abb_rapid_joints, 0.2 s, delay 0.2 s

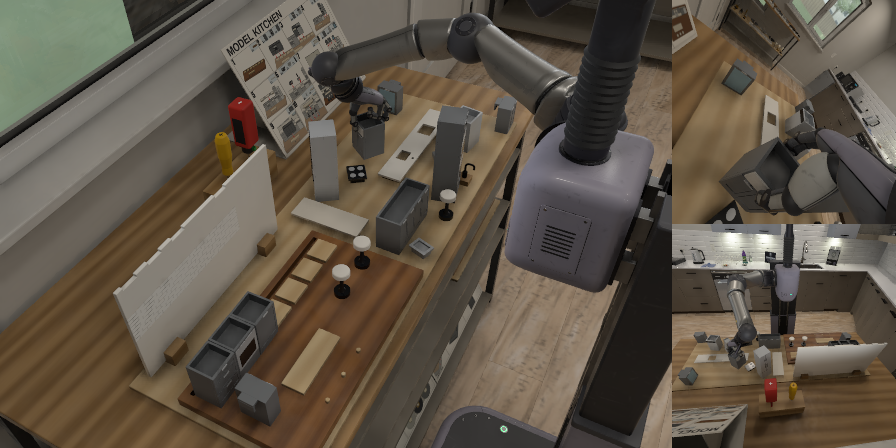R joints 104 32 49 61 -83 -99 147, 543 -310 131, 0 -1 -100, -58 -82 0, 49, tips 13 9 104, 20 71 105, 6 71 105, -8 35 47. Torso joints 826. Base. Camera -8 785 993, 37 -62 -69, -88 -48 -4
MoveAbsJ [104.3,31.5,48.9,60.6,-82.5,-99.4,146.7], vmax, fine, tool0;
g_MoveTo 49.3;
Set_thumb [13.0,9.3,104.4];
Set_index [20.1,71.3,105.1];
Set_middle [5.6,71.1,105.2];
Set_ring [-8.1,35.0,47.3];
Set_torso [826.2];
Set_base [0.0,0.0,0.0];

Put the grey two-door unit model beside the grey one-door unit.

MoveAbsJ [118.3,34.9,50.9,99.8,-87.8,-98.4,151.3], vmax, fine, tool0;
g_MoveTo 34.7;
Set_thumb [13.6,22.5,103.3];
Set_index [19.4,66.0,105.3];
Set_middle [5.3,63.4,103.6];
Set_ring [-8.1,35.7,46.5];
Set_torso [827.3];
